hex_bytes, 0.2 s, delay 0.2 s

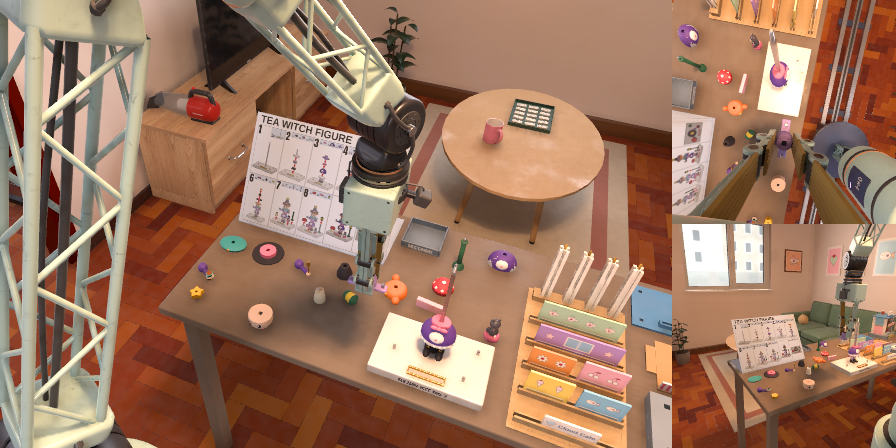R 81 716 669, 0 100 1, -34 1 -94, 32. Camera 956, 2 66 75, 100 -3 0

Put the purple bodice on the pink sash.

9B37926657FF7FE810D98
